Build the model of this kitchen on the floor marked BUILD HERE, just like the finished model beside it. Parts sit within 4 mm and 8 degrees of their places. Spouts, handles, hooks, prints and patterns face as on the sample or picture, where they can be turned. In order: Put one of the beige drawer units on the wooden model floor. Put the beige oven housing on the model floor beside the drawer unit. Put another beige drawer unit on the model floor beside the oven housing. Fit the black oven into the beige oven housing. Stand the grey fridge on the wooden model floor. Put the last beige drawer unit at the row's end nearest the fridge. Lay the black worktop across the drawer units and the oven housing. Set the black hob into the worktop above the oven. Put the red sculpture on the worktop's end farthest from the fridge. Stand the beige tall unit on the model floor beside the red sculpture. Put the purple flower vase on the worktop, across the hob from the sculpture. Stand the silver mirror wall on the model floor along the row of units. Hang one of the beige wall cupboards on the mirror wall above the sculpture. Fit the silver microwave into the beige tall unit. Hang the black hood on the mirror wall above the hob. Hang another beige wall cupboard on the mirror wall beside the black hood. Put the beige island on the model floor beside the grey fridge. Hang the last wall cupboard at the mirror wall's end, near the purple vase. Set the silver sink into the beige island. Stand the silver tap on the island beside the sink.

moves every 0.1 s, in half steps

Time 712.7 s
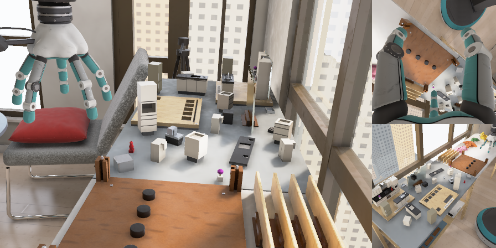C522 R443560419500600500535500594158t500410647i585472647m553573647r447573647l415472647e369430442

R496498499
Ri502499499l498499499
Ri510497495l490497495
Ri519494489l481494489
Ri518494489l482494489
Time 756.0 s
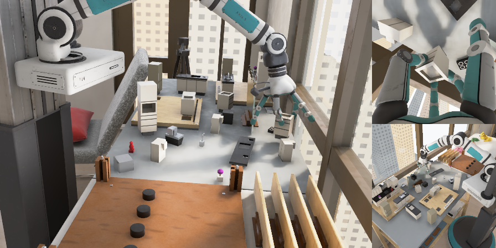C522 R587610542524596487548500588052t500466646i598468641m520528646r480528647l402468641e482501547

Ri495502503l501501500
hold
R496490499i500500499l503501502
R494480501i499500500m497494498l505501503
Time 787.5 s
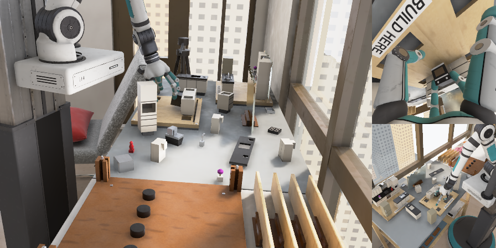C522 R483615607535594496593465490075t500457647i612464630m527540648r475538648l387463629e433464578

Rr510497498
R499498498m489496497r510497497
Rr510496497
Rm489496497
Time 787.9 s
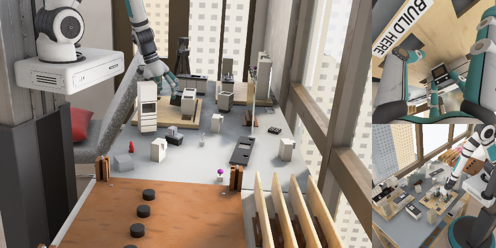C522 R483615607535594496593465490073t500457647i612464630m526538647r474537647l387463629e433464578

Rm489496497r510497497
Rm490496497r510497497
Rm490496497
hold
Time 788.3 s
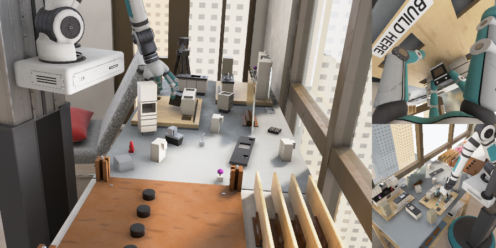C522 R483615607535594496593465490071t500457647i612464630m526536646r474535646l387463629e433464578

Rm489497498r511497498
Rm489497498
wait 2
R503500497502498499500
R505500495502494499500
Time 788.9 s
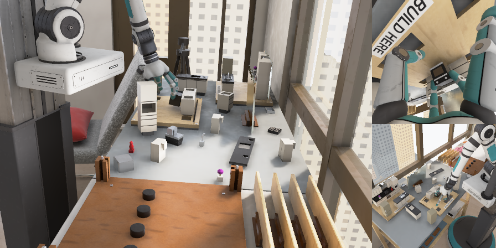C522 R483616607536593497593464491071t500457647i612464630m526535646r474535646l387463629e433464578

R508500494m489497499r511498499
R511498497
R511500499m488497499
R506504499
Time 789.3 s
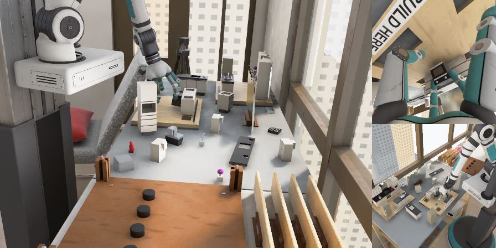C522 R485616607536593498593464492071t500457647i612464630m526535647r474535647l387463629e434464577

R505506497
R507504498m489498498
R511504497m489499498
R513504497m489500498r511500498
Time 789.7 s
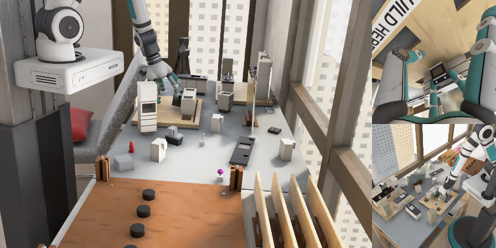C522 R486616607536593498593464492068t500457647i612464630m525533646r474533646l387463629e435465578

Rm489501498r512501498
R507506498m489502499r512502499
Rm489503499r512503499
hold
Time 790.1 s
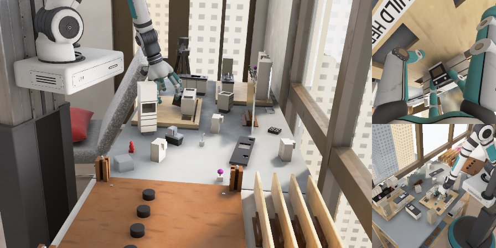C522 R487616607537593498593463492068t500457647i612464630m525532646r474532646l387463629e435465578

Rm489504500r512504500
R499504498m489505500
R492504498501500502500r512505500
R486502499
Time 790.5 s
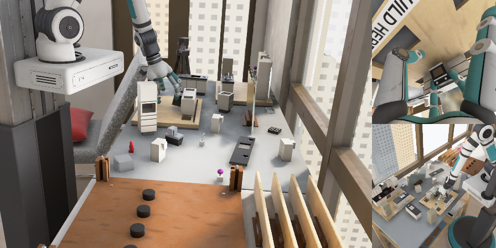C522 R486616607537593498593463492071t500457647i612464630m526536647r474536647l387463629e435465577

R484500500m489503499r513503499
R484498500
R484496498502500500500
R490496500m489498498r512499498
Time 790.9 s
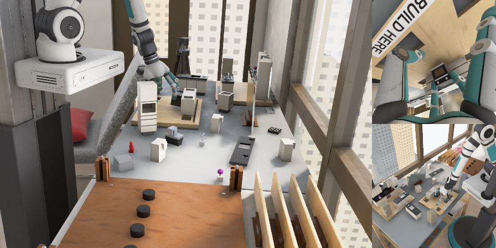C522 R483616607536593498593464492075t500457647i612464630m526539648r474539648l387463629e433464577

R496496499r512498497
Rm488497497r512497497
Rm488496497
Rr512496497
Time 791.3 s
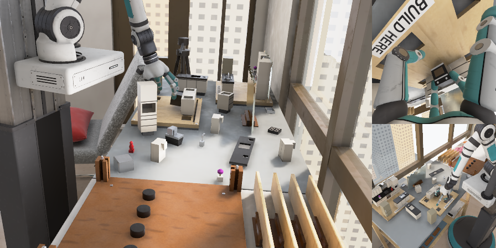C522 R483616607536593499593464492074t500457647i612464630m526538647r475538647l387463629e433464577

Rm488496497
Rm488496497r512496497
Rm488495497r512496497
Rr512496497
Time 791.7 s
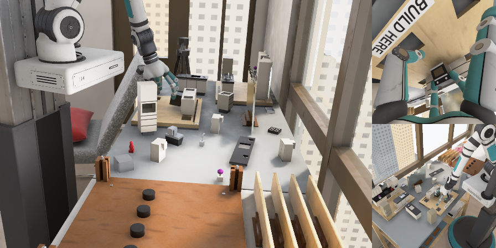C522 R483616607536593499593464492072t500457647i612464630m526536647r475537647l387463629e433464577

Rr512496497
hold
Rm487496497r512496497
hold
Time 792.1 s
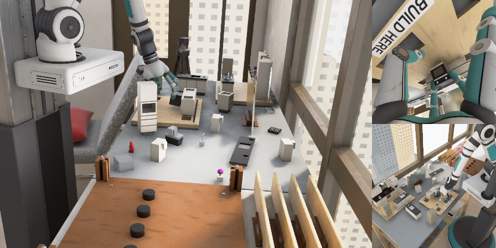C522 R483616607536593499593464492071t500457647i612464630m526536646r474536646l387463629e433464577

Rm487496497
R503500497r512496497
R507502496498502500500
R509502496
